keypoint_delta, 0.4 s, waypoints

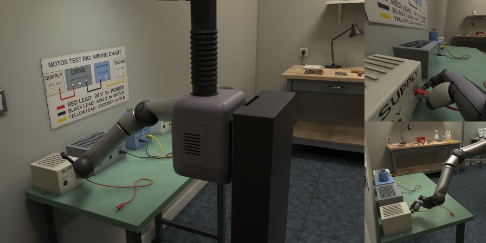R -433 610 1251, -64 67 37, 50 0 87, 0, tips 11 33 103, 13 53 105, 6 37 53, -9 36 47. Base. Camera 660, -1 30 95, 100 3 0

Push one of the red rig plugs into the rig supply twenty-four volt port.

R499500501498499499498499499t504521491i504476490m500500501r500500500 B500500500
